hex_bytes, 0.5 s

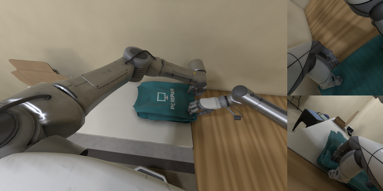R 298 639 351, -26 96 8, -96 -27 10, 27, tips 15 30 134, 25 73 136, 7 73 136, -11 70 131. L 320 642 505, -24 95 20, -96 -26 6, 30, tips 14 -26 134, 25 -72 135, 7 -72 135, -11 -72 131. Base. Head 20 53. Camera 695, 0 80 60, 100 0 0

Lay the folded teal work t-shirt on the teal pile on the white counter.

8047AC7DA9137F97E992D7ED7877FF8048917F480089F7F37FF89B8017FD7AD7DA90980B8048507EE8867F78007727FF80077E8007FF780801800800800800800
